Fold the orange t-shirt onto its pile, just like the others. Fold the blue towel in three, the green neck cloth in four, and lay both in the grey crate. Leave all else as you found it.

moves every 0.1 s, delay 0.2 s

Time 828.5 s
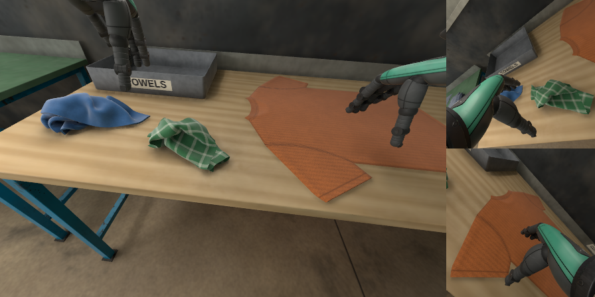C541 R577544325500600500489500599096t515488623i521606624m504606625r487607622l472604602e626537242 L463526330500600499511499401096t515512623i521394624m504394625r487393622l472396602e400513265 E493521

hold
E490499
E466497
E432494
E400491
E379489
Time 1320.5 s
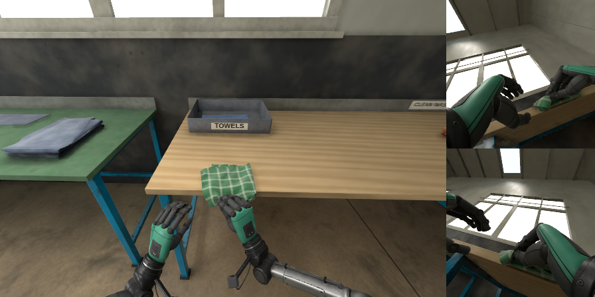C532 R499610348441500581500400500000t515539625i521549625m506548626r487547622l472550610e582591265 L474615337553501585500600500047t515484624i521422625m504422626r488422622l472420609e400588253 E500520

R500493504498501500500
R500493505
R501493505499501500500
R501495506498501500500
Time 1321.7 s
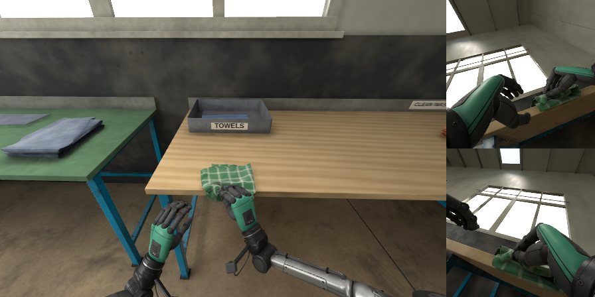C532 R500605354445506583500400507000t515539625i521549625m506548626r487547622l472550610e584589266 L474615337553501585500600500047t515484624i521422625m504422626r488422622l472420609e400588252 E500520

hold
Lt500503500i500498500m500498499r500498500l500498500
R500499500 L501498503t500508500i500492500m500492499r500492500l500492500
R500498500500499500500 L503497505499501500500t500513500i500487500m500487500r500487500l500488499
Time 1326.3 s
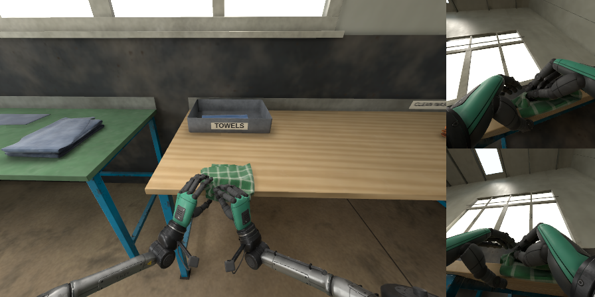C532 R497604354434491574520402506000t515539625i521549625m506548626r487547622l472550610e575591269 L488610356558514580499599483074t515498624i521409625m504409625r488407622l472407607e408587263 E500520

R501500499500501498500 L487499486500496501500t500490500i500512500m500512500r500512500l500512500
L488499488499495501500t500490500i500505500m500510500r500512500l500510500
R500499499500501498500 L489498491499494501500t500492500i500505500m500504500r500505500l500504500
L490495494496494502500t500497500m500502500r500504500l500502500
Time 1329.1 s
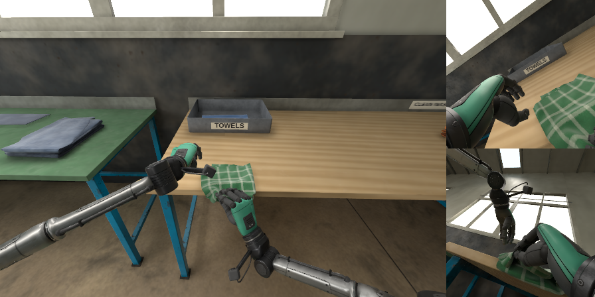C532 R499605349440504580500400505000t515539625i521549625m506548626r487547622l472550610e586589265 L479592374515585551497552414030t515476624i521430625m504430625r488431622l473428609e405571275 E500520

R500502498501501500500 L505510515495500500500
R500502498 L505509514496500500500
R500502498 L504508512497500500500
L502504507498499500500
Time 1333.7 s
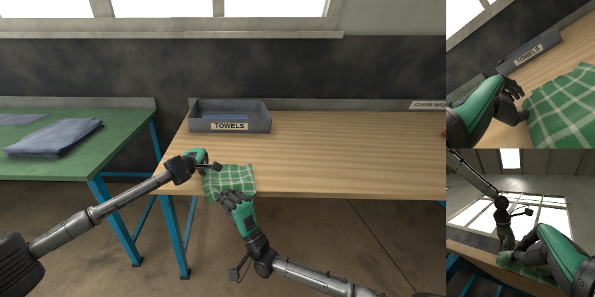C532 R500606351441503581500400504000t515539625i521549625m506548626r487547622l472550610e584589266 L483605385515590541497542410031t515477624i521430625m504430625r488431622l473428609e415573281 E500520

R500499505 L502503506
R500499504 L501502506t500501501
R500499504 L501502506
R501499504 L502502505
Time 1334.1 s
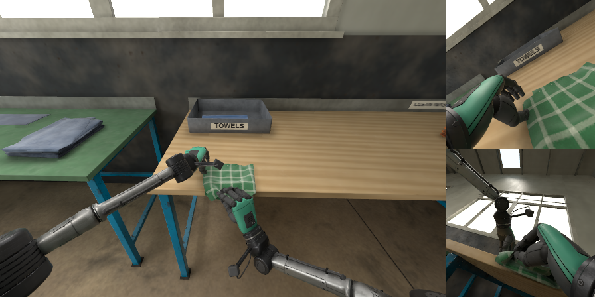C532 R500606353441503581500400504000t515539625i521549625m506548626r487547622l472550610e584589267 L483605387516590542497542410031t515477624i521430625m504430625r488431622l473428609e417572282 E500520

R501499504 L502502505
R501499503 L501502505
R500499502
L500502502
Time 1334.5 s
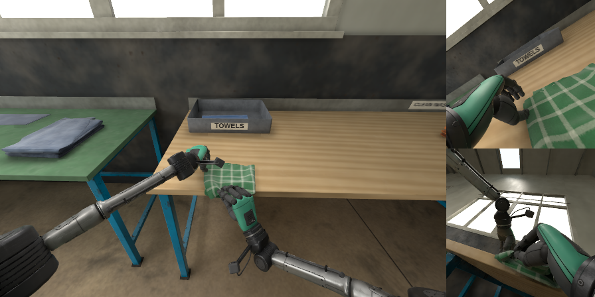C532 R500605354441503581500400504000t515539625i521549625m506548626r487547622l472550610e583589267 L484605389516590541497542410030t515476625i521430625m504430625r488431622l473428609e419572283 E500520

hold
hold
Lt500502500
hold
hold
R500501501
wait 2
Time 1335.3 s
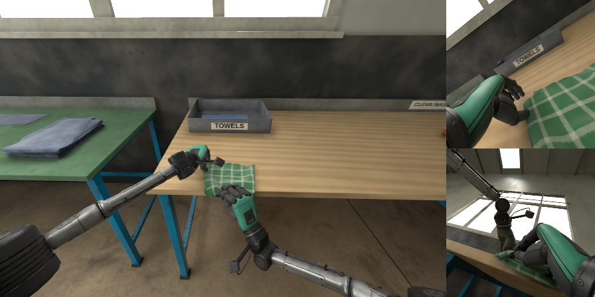C532 R500605354441503581500400504000t515539625i521549625m506548626r487547622l472550610e583589267 L484605390516590542497543410030t515476624i521430625m504430625r488431622l473428609e419572283 E500520

hold
L500498500
L501494500
L501490499500499500500
L501489497t500499500
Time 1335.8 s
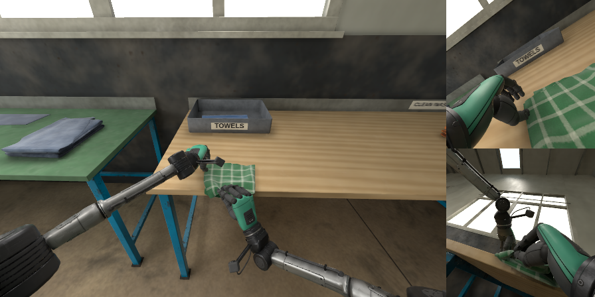C532 R500606355441503581500400504000t515539625i521549625m506548626r487547622l472550610e583589267 L484605389515590541497542409031t515477625i521430625m504430625r488431622l473428609e419572283 E500520

L501492496500501499500
L502494495501502497500
L503496492501502496500
L504497488502502495500
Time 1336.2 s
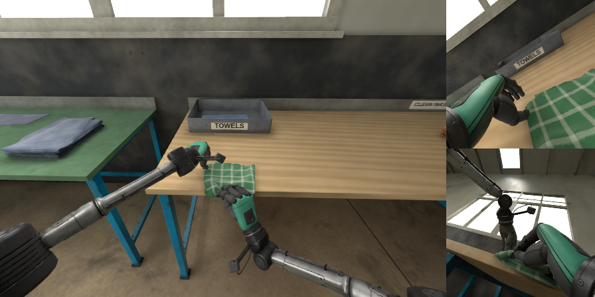C532 R500605355441503581500400504000t515539625i521549625m506548626r487547622l472550610e583589267 L485601388517589542497543410031t515476625i521430625m504430625r488431622l473428609e418571283 E500520

L505497485502503494500
L505498484502503494500e488504492
L505498485502503494500
L505501486501503495500
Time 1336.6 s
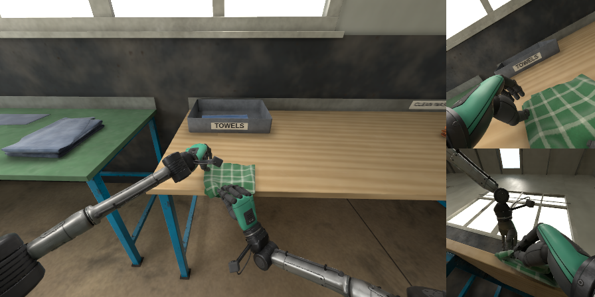C532 R500606355441503581500400504000t515539625i521549625m506548626r487547622l472550610e583589267 L487600383525587543497545411031t515476625i521430625m504430625r488431622l473428609e414573280 E500520

L504502488
L504503490500501499500
L503505491500500499500
L503507492
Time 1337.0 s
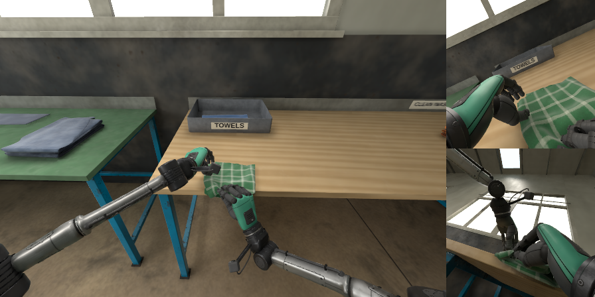C532 R500605354441503581500400504000t515539625i521549625m506548626r487547622l472550610e583589267 L489600377531584544497547412031t515476625i521430625m504430625r488431622l473428609e411575277 E500520

L502508494
L502507495
hold
hold
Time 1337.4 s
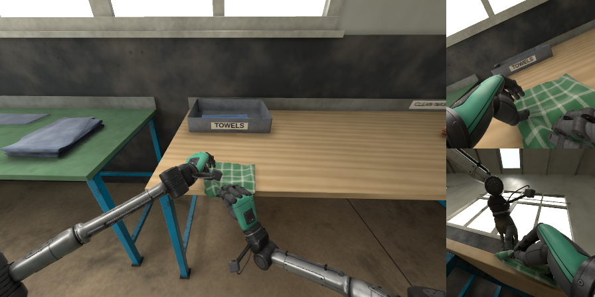C532 R500605354441503581500400504000t515539625i521549625m506548626r487547622l472550610e583589267 L490603374532584544497547412031t515476625i521430625m504430625r488431622l473428609e410577275 E500520

hold
L500501500
L500502500
L500503499
hold
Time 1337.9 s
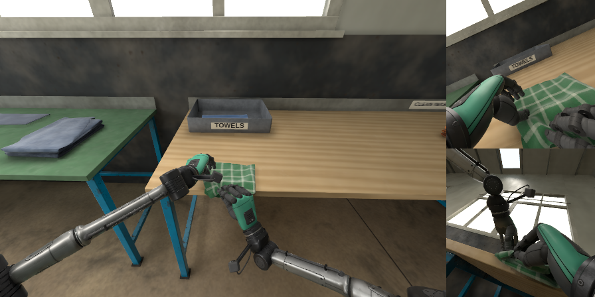C532 R500605354441503581500400504000t515539625i521549625m506548626r487547622l472550610e583589267 L490604374532584544497547412031t515476625i521430625m504430625r488431622l473428609e410578274 E500520

L500501500
L500501500
hold
L500501500
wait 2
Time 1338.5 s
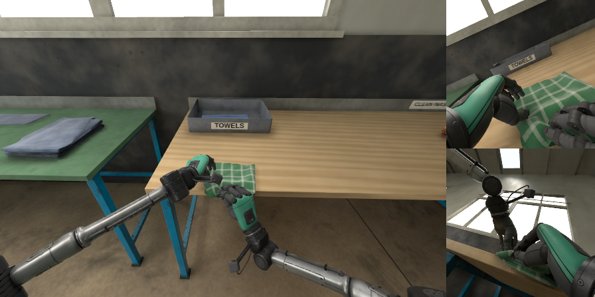C532 R500605354441503581500400504000t515539625i521549625m506548626r487547622l472550610e583589267 L490605374532584543497547412029t515475624i521430625m504430625r488431622l473428609e410578274 E500520

L500501500
hold
hold
Lt499502500
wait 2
L500501499
R499499499 L500501498
R498499498 L500501496t499503500
R498499498 L500501495
R497499498 L500501495
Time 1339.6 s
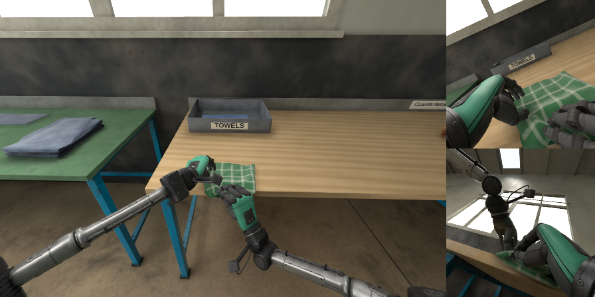C532 R500605354441503581500400504000t515539625i521549625m506548626r487547622l472550610e583589267 L490605373532584543497547412029t515474624i521430625m504430625r488431622l473428609e410579273 E500520

R497500498 L500500495t499504501
R497500498 L500500495t499505501
R497499498 L500500495
L500501496
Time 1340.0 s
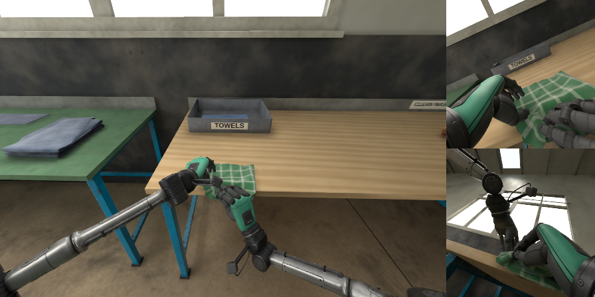C532 R499605353441503581500400504000t515539625i521549625m506548626r487547622l472550610e583589267 L490605371532584544497547412029t515474624i521430625m504430625r488431622l473428609e409579273 E500520

R498499499 L500501497
L500501498t500505501
hold
Lt499506501
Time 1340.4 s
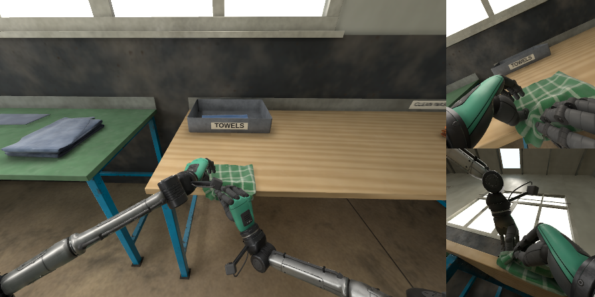C532 R498605353441503581500400504000t515539625i521549625m506548626r487547622l472550610e583589267 L490605369532584544497547412029t515475624i521430625m504430625r488431622l473428609e408580272 E500520

Lt499506501
Rt505538479i497478489r500501500
R500499500t503525488i498490495m499499497r499508501l498507501
R500498500t501497498i500512501m498514500r499524502l497518502
R500497500t500476500i500527501m499531502r500528501l500530500 Lt499506501
Rt500471501i500525500m500526501r500524499l502523499
R501498500i500519499m500514499r501511498
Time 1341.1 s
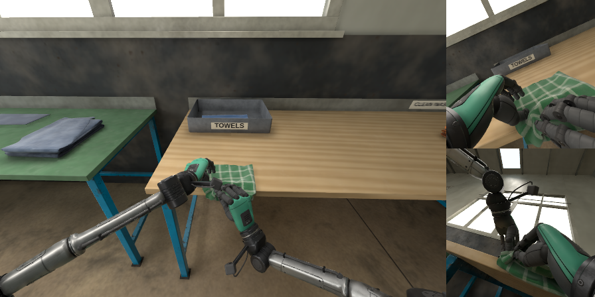C532 R498604353441503581500400504002t515540623i521556626m504556625r486563624l469563611e583589267 L490605369532584544497547412030t515475624i521430625m504430625r488431622l473428609e408580272 E500520

R501498500t500492500m500506499r501505498l502505499 Lt499506501
R500498500m500504499r501502499l501503499
hold
Lt499507501
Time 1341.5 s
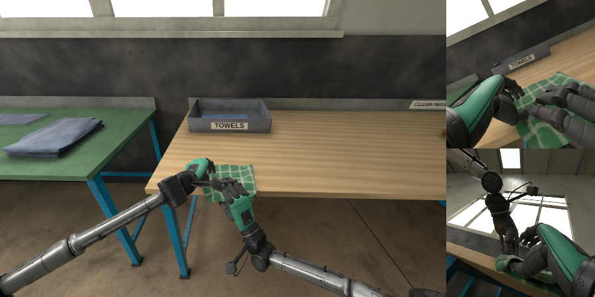C532 R498604353441503581500400504051t515513625i521580626m504578626r487580622l472581610e583589267 L490605369532584544497547412030t515475624i521430625m504430625r488431622l473428609e408580272 E500520

hold
hold
R502500497e503497501
R504500493
R505501490501499500500
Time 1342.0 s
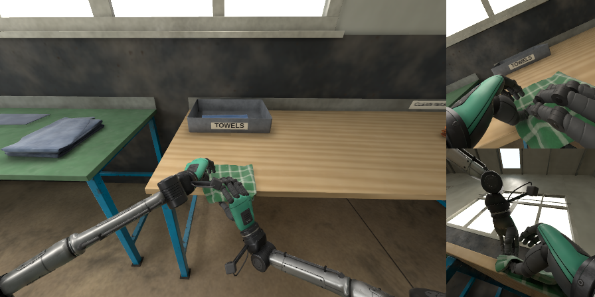C532 R498603353441503581500400504053t515513625i521581625m504581625r487581621l473583609e583589267 L490605369532584544497547412030t515476625i521430625m504430625r488431622l473428609e408580272 E500520

R506502488
R508502488500499500500
R510502488
R512503489500499500500
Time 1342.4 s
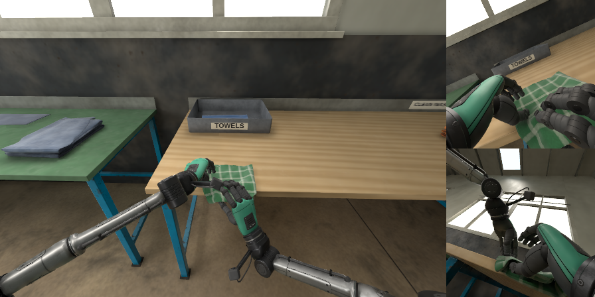C532 R500604349440503580500400503053t515513625i521581625m504581625r488581621l473583609e587588265 L490605369532584544497547412030t515476625i521430625m504430625r488431622l473428609e408580272 E500520

R513504489499498500500
R514505490
R515506490499498500500 Lt499506500
R517507492498498500500
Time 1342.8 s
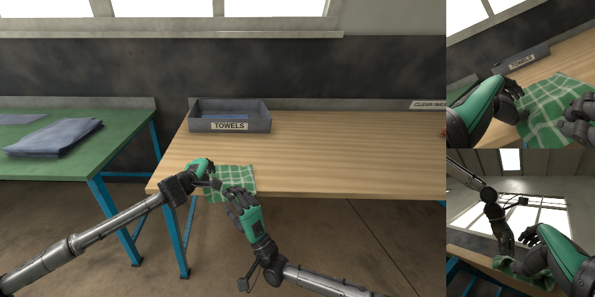C532 R505605344439503579500400504053t515513625i521581625m504581625r488581621l473583609e592588262 L490605369532584544497547412030t515476625i521430625m504430625r488431622l473428609e408580272 E500520

R518507494498498501500
R518506497
R518505499499499500500
R518504500e508493499
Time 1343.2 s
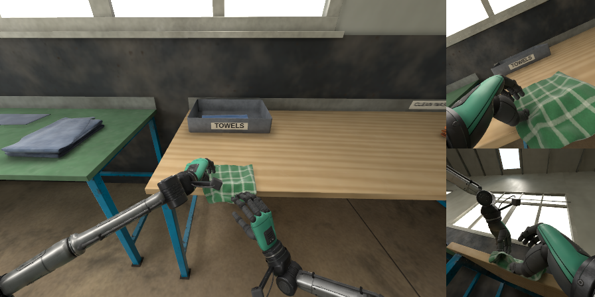C532 R512608340437505578500400506053t515513625i521581625m504581625r488581621l473583609e597586259 L490605369532584544497547412030t515476624i521430625m504430625r488431622l473428609e408580272 E500520

R518504500
R517503500
R516503500499499500500
R516502501
